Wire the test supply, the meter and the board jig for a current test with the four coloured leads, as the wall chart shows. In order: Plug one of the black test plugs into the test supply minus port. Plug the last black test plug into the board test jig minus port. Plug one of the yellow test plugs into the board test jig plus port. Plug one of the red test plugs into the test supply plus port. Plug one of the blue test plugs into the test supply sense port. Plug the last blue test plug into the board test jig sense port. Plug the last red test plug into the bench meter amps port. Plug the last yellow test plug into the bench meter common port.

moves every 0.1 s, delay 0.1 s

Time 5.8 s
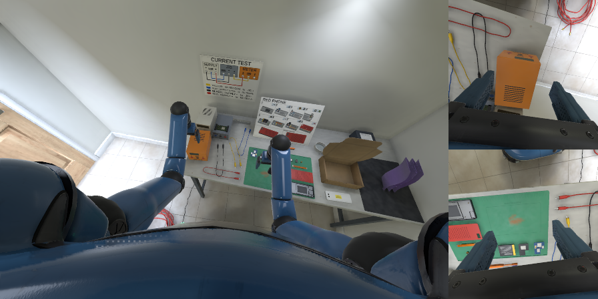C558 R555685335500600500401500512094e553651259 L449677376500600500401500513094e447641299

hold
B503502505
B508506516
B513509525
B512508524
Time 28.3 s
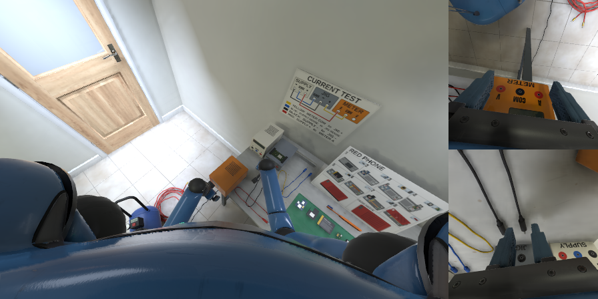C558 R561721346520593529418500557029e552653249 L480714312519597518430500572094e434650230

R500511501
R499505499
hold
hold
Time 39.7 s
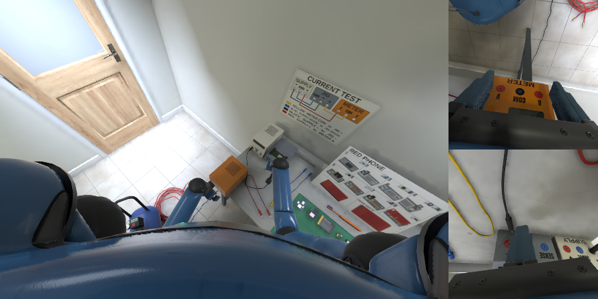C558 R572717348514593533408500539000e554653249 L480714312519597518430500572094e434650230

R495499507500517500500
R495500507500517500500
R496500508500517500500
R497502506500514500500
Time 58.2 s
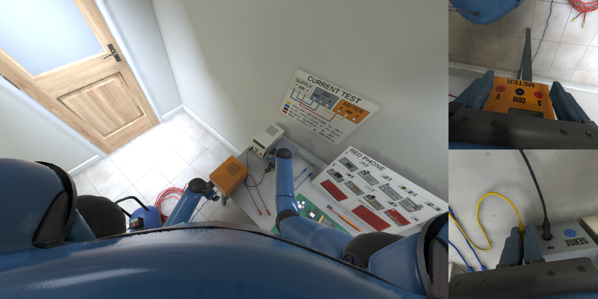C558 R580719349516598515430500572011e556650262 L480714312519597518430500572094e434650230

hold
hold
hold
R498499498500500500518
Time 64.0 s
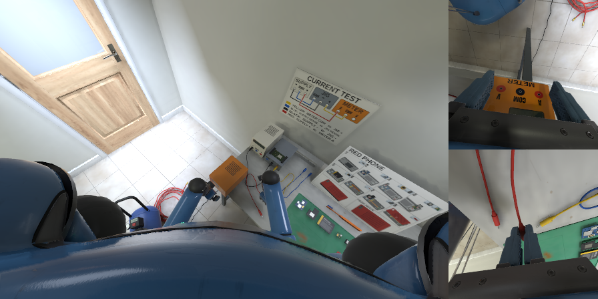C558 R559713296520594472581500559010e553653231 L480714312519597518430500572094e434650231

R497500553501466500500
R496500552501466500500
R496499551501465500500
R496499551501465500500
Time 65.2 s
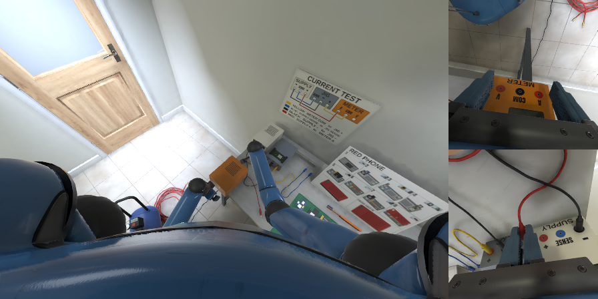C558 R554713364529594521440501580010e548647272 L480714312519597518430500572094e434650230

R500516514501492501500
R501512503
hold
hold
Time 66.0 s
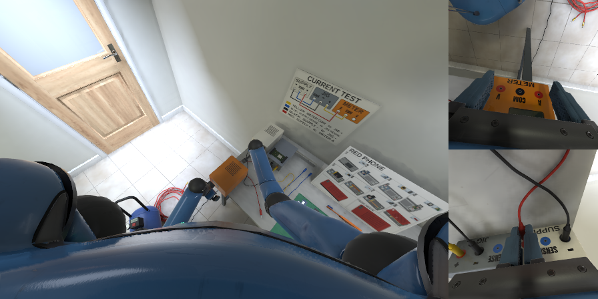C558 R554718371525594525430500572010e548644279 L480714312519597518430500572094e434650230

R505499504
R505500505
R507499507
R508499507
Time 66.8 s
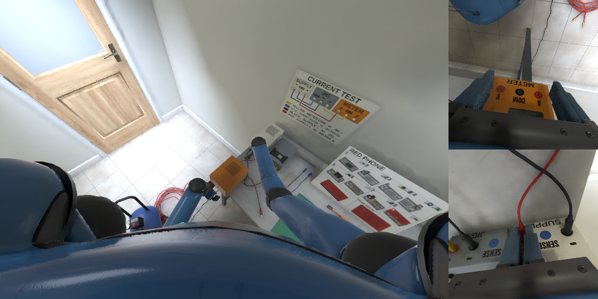C558 R558718374524594523430500572010e550642283 L481714312519597518430500572094e434650231

R498499498
R498499498
hold
hold
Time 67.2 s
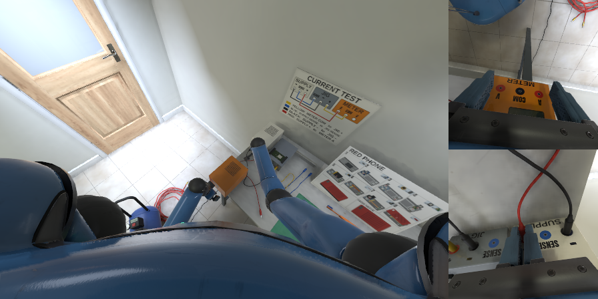C558 R557718373525594525430500572010e548643281 L480714312519597518430500572094e434650230

R499499498500500500518
hold
hold
hold
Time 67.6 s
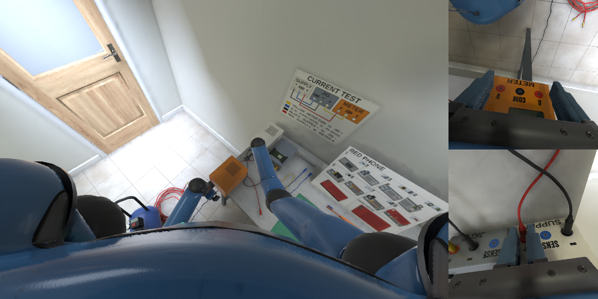C558 R557718373525594525430500572023e549643281 L480714312519597518430500572094e434650230

hold
hold
hold
R497491495
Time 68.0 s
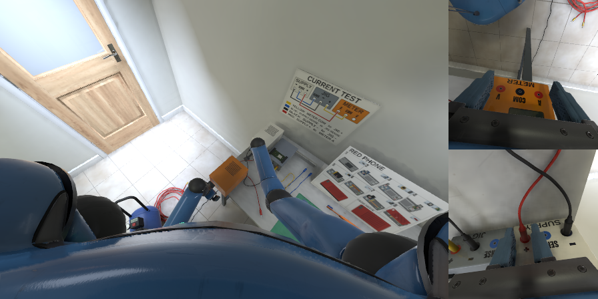C558 R557718373525594525430500572028e549643281 L480714312519597518430500572094e434650230

R497482488
R508486477500501500500
R522494466
R529499461500502500500
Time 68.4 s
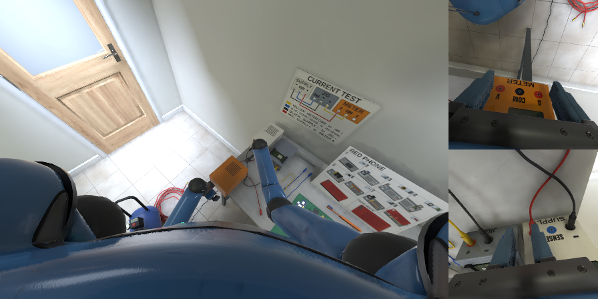C558 R559713365525594524431500572028e550646274 L481714312519597518430500572094e434650230

R531500461
R532501462500502499500
R532501463
R533500465499501500500
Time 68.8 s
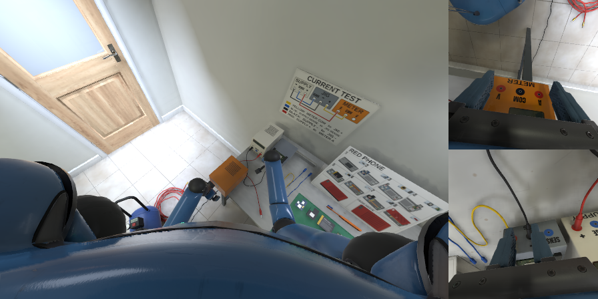C558 R572713348526594524433500574028e553652257 L480714312519597518430500572094e434650230

R536500468499501500500
R541500477500502499500
R545500487500502499500
R547500498500502500500
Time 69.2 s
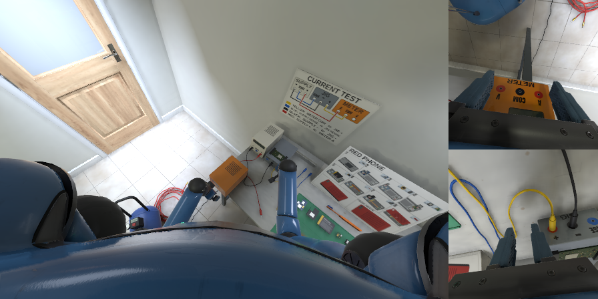C558 R592713336526594523434500575028e554653246 L480714312519597518430500572094e434650230

R547501507500503500500
R546500514500503499500
R545499517499503499500
R543499518
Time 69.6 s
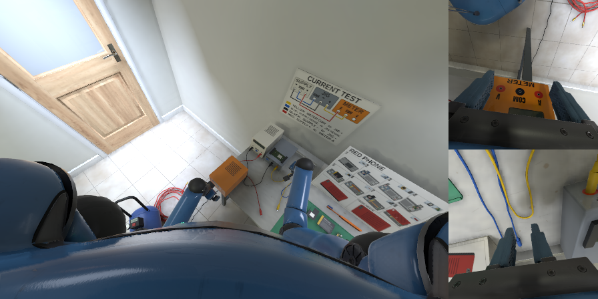C558 R609713340527594522437500577028e558652253 L480714312519597518430500572094e434650230

R539499517500501500500
R532499514
R524499510500501499500
R512499505
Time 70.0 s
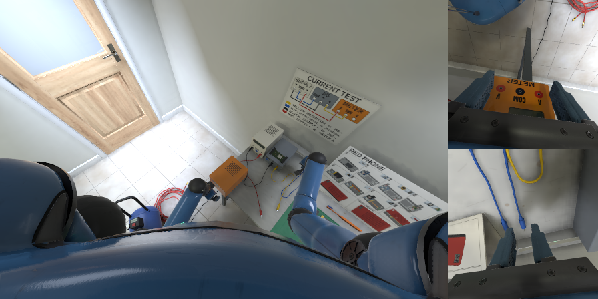C558 R625713346527594521438500579028e567648265 L480714312519597518430500572094e434650230

R503499502
R500499500
hold
hold
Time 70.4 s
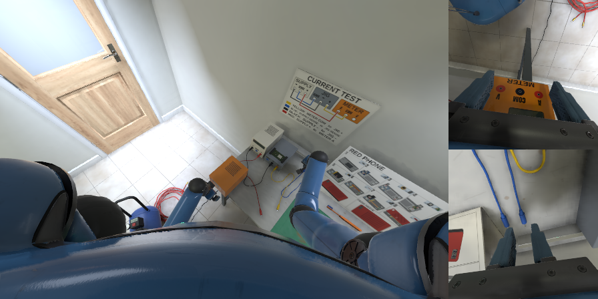C558 R627713347528594521439501579028e570647267 L480714312519597518430500572094e434650230

hold
R503508502501499500500
R505517505501498500500
R505523505500497500500
R504524503
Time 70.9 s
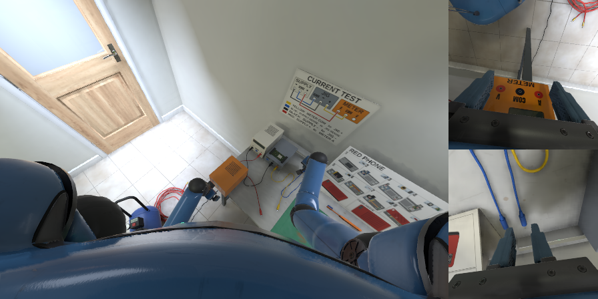C558 R629718349528593522437500578028e572646270 L480714312519597518430500572094e434650230

R502519502
R500511500
R500504500
hold
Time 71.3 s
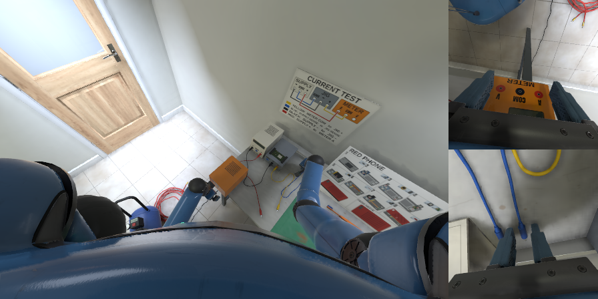C558 R630725349527594522436500577028e573645272 L480714312519597518430500572094e434650230

hold
R499500500500500500472
hold
R500500500
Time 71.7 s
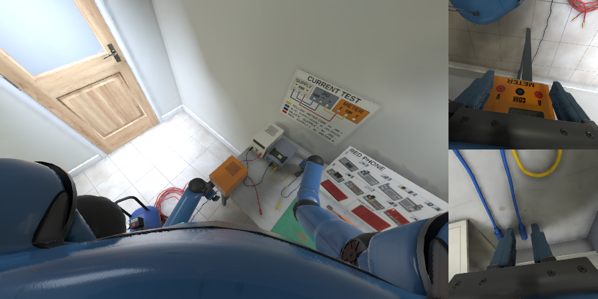C558 R630725349527594523436500577028e573645272 L480714312519597518430500572094e434650230

hold
hold
hold
hold
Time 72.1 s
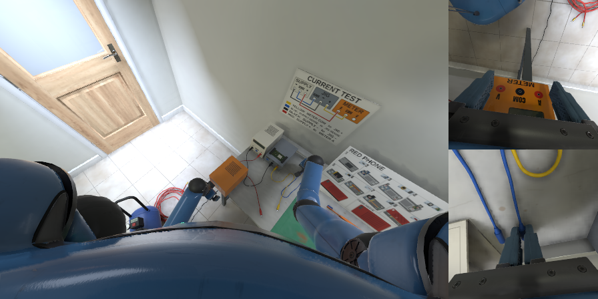C558 R630725349527594523436500577010e573645272 L480714312519597518430500572094e434650230

hold
R493497493
R484493484
R475489475
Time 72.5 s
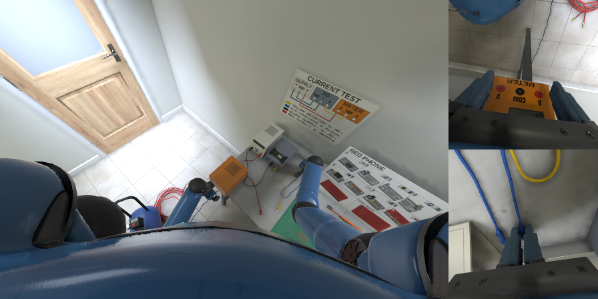C558 R627724347527594522436500577010e572645270 L480714312519597518430500572094e434650230

R468486469
R465485465
R465485465
R464486465500500501500
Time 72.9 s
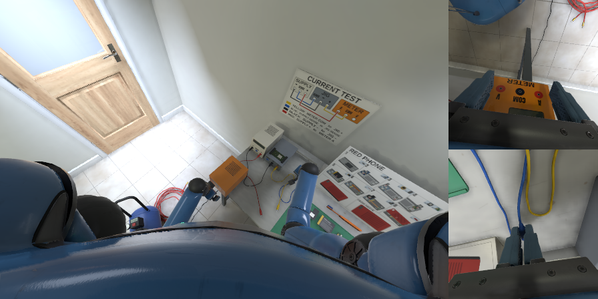C558 R614718334528593523436500577010e560652254 L480714312519597518430500572094e434650230

R464487469
R462489485500499500500
R460492504
R460496521500499500500
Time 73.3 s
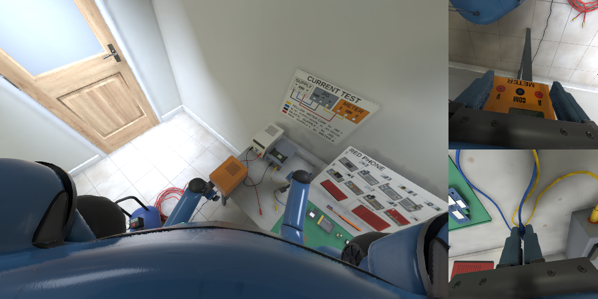C558 R595712326527593523435500576010e551653237 L480714312519597518430500572094e434650231

R462500532500498501500
R463501538
R463500538500499501500
R463499537500498500500
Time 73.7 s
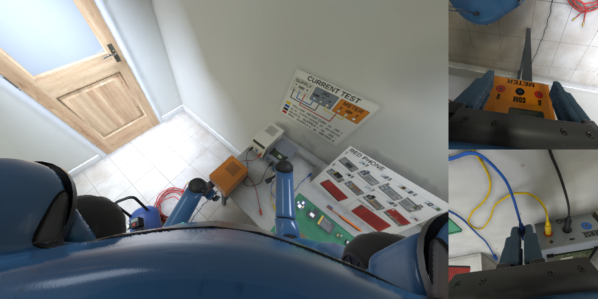C558 R580713338527593524434500575010e553653244 L480714312519597518430500572094e434650230

R464499536
R464499536500499501500
R463499537500498501500
R463500537
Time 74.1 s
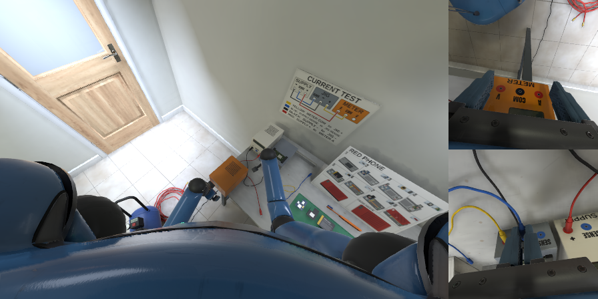C558 R565712355526593524433500574010e552651259 L480714312519597518430500572094e434650230

R464500537
R465501536500498501500
R469504533
R484510524
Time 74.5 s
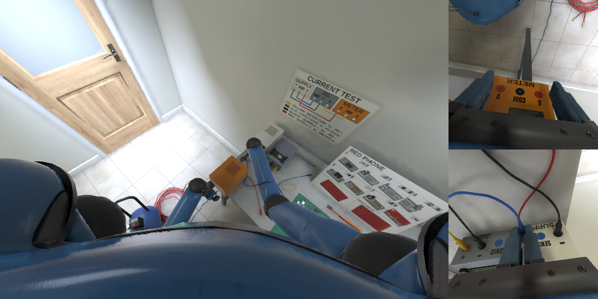C558 R549713371526594524431500572010e547645277 L480714312519597518430500572094e434650230

R498515513
R504511504
hold
hold
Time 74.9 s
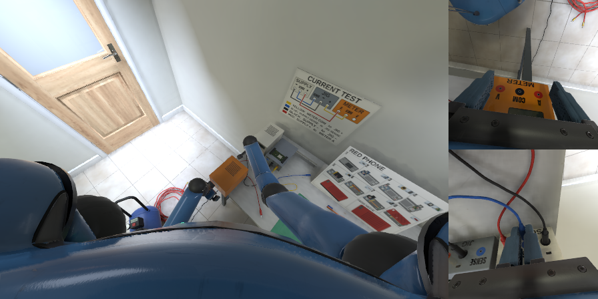C558 R547718376525594524431500572010e545640286 L480714312519597518430500572094e434650230

hold
R501500502
R503500505
R504500506
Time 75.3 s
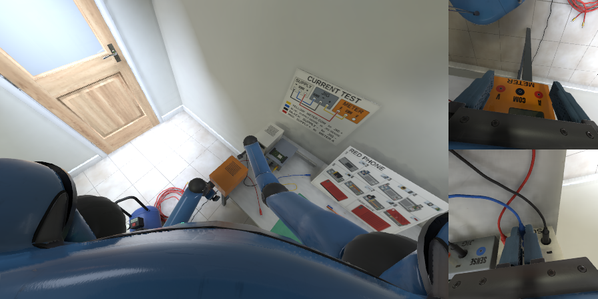C558 R548718377525594525431500572010e545640286 L480714312519597518430500572094e434650230

R505500505
R506499505
R507500507
R508500508
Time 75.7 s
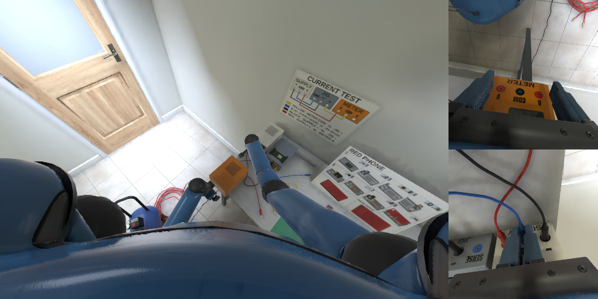C558 R550718379525594524431500572010e546638290 L480714312519597518430500572094e434650231

R508500508501500499500
R507500507
hold
R501500501
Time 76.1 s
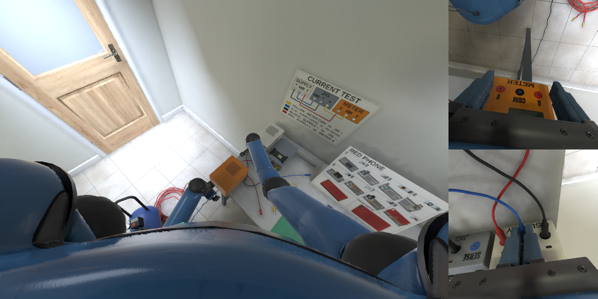C558 R551718380525594524431500572010e546637292 L481714312519597518430500572094e434650231

R499500499
R498500498
hold
hold
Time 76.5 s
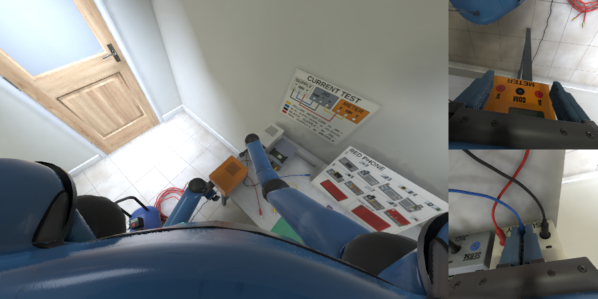C558 R550718379526593525431500572010e545638289 L480714312519597518430500572094e434650230

hold
R499499499500500500518
hold
hold
hold
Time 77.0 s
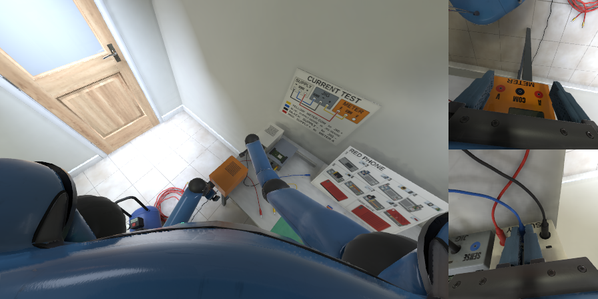C558 R551718380526593525431500572010e545638289 L480714312519597518430500572094e434650230

hold
R500500499
hold
hold
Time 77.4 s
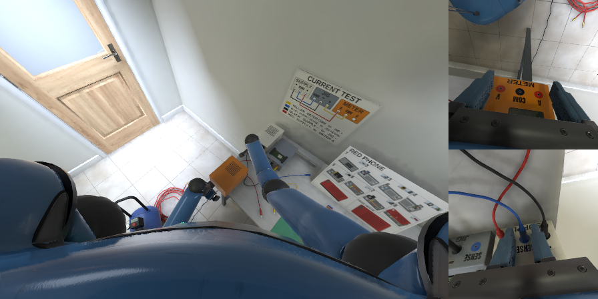C558 R550718379526593525431500572028e546638289 L480714312519597518430500572094e434650230

hold
hold
hold
R497490496
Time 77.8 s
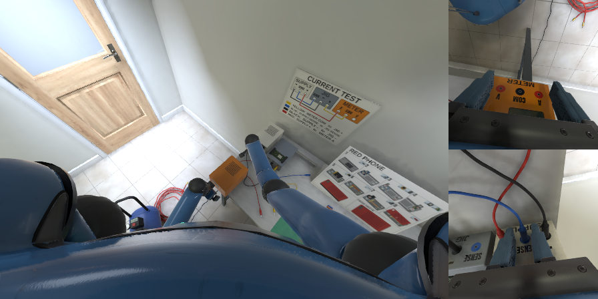C558 R550718379526593525431500572028e545638289 L480714312519597518430500572094e434650230

R497483489
R508487476499504500500
R522494466500509500500
R529498462500510500500
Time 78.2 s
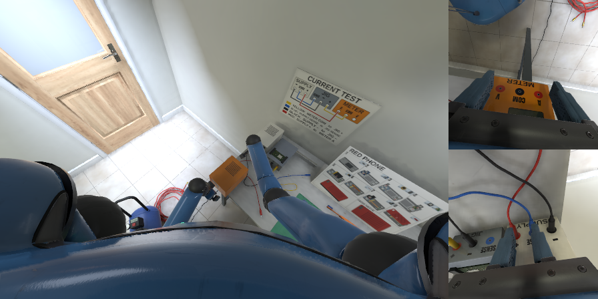C558 R552713372527593524434500575028e547642282 L481714312519597518430500572094e434650230

R531501461500510500500
R531502461500510500500
R531501461499510500500
R531500462499509499500
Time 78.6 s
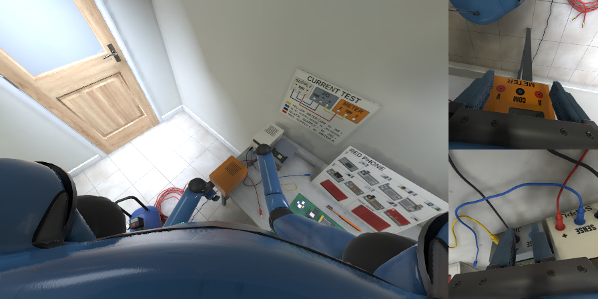C558 R567713353529594519447499585028e552650262 L480714312519597518430500572094e434650230

R532501463499509499500
R534501465499510499500
R537500470499510499500
R541500477500511499500
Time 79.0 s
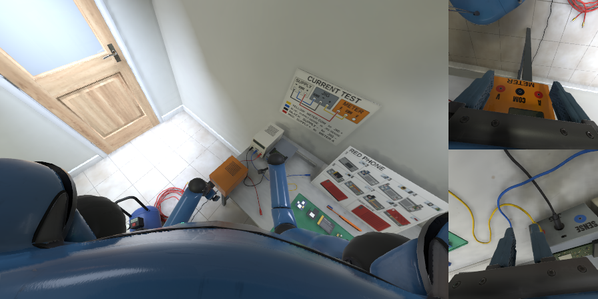C558 R582713338533593514460501592028e554653251 L480714312519597518430500572094e434650230

R544500485500513500500
R546500495500513500500
R547500502500512499500
R547500506500512499500
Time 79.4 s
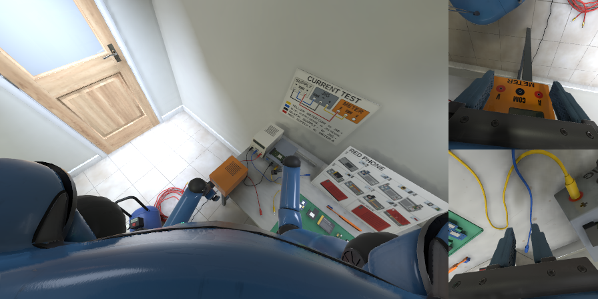C558 R600713334534594508476500597028e556652252 L480714312519597518430500572094e434650230

R545499510500512500500
R543499512500511500500
R540499512500509499500
R533499509500507499500
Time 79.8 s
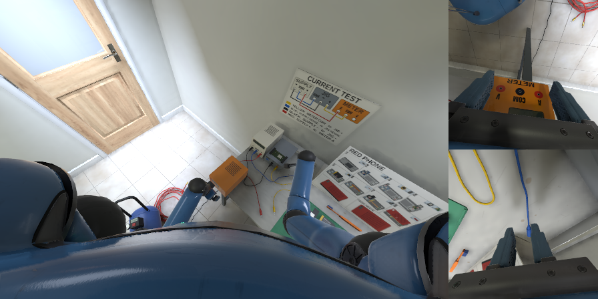C558 R619713338535594502493500600028e563649263 L480714312519597518430500572094e434650230

R524499507500506500500
R512499504
hold
hold
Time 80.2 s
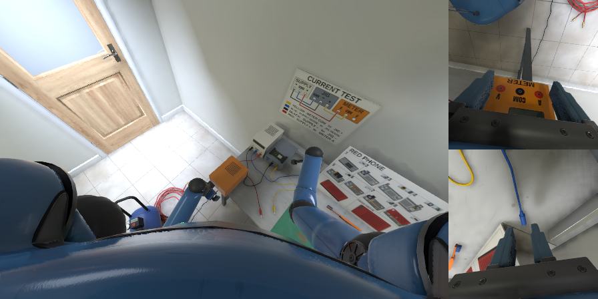C558 R628713340535594500500500600028e569646271 L480714312519597518430500572094e434650230

hold
hold
R505508500
R509517500501501500500
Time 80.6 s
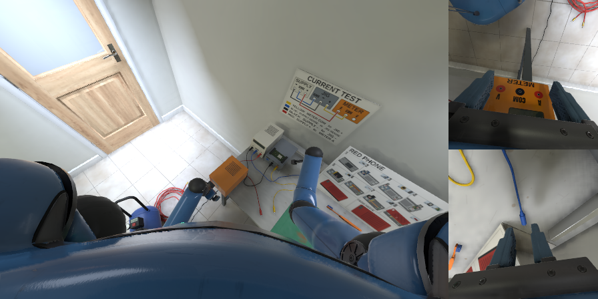C558 R629714341536593500500500600028e570645272 L480714312519597518430500572094e434650230

R509524500
R507525500500501500500
R504519500
R501511500
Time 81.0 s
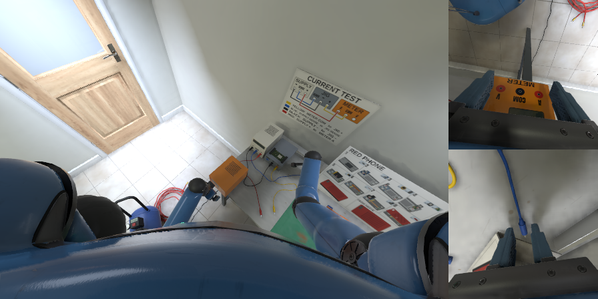C558 R632724340536593499501500600028e573643275 L480714312519597518430500572094e434650230

R499505499
hold
R500500500
R500500500500500500472
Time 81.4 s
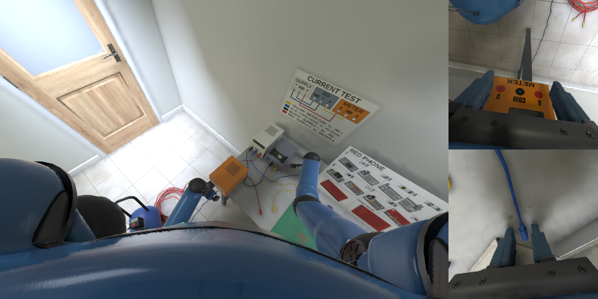C558 R632726340536593500501500600028e573643276 L480714312519597518430500572094e434650230

hold
hold
hold
hold
hold
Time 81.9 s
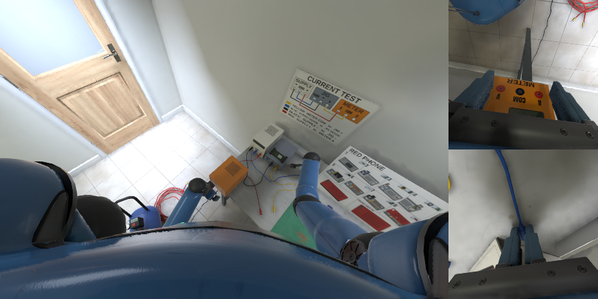C558 R632726340536593499501500600011e573643276 L480714312519597518430500572094e434650230

hold
hold
R493496494
R485492485
R476488476
